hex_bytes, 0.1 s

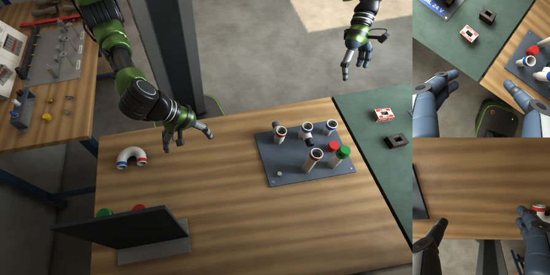R -103 669 375, 8 100 -3, -98 7 -19, 123, tips 0 -70 146, 12 70 148, -12 70 148. L 463 662 630, 20 92 -35, -77 -8 -63, 80, tips 0 49 146, 12 -48 147, -12 -48 147. Base. Camera 810, -6 87 50, 100 7 0

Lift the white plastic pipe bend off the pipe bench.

7CE91F8147D27DF8080008008008008008008008008008008388B184F7AB8848A38428007D8800800827800800827800800800800
